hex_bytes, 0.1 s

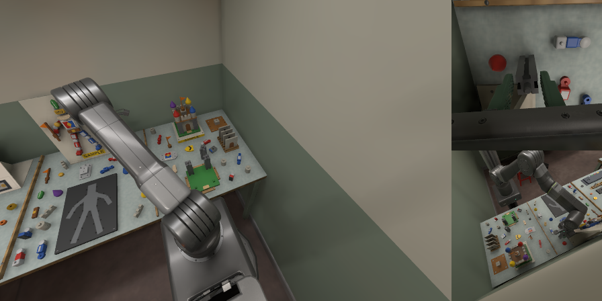R -584 660 639, 0 100 1, 46 1 -89, 37. Base. Camera 744, 0 77 63, 100 0 0

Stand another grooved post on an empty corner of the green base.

800800800800800800DBF800800800
